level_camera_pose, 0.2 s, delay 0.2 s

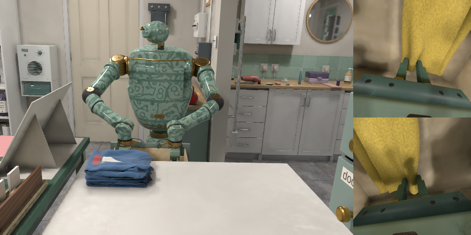R -228 641 1369, 0 100 2, 6 2 -100, 24. L 10 643 1383, 0 100 4, -3 -4 100, 22. Base. Camera 1346, 1 26 96, 100 -3 0
R443660592500600502506502400024 L502661596500600504497496600022 B500500500

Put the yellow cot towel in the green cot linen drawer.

R443660591499600502506502400032 L502660594500600504497496600032
